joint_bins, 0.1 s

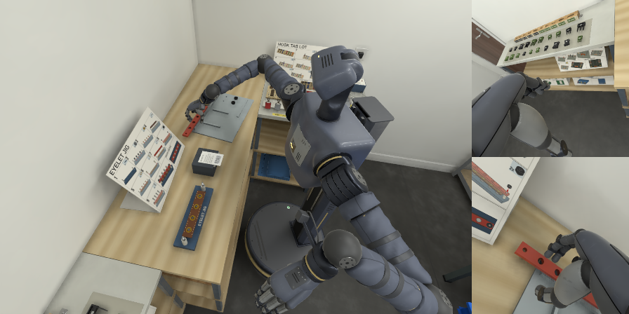R joints 65 85 -78 110 51 -58 64, 498 -473 123, 0 1 -100, 90 -44 0, 46, tips 15 16 124, 24 77 125, 7 78 126, -10 40 66, -21 39 60. L joints 127 111 -90 136 -98 94 -144, 327 442 316, 0 0 -100, -97 -26 0, 96, tips 15 12 123, 21 -106 124, 4 -106 125, -13 -107 122, -28 -104 102. Torso joints 698. Base. Camera 475 560 990, -13 -64 -76, -98 17 2

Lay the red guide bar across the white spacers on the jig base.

126 130 128 118 132 136 119 123 128 128 128 128 128 128 128 128 128 128 128 128 128 128 128 128 128 128 128 128 128 128 255 128 128 128 128 128 128 128 128 128 128 128 128 128 128 128 128 128 128 128
